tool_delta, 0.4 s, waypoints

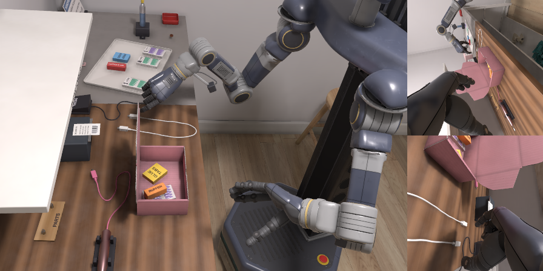R -93 818 1011, -53 80 27, -47 -2 -88, 45, tips 14 6 124, 15 88 125, 7 44 74, -10 40 66, -21 40 59. L 159 720 516, -83 53 -14, 17 0 -98, 96, tips 15 12 123, 21 -106 124, 4 -106 125, -13 -107 122, -28 -104 102. Base. Camera 904, 7 68 73, 100 -10 0

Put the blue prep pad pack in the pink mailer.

R410398577491498488499t500500500i500500500m500500499r500500500l500500500 L500500500500500500500 B500500500
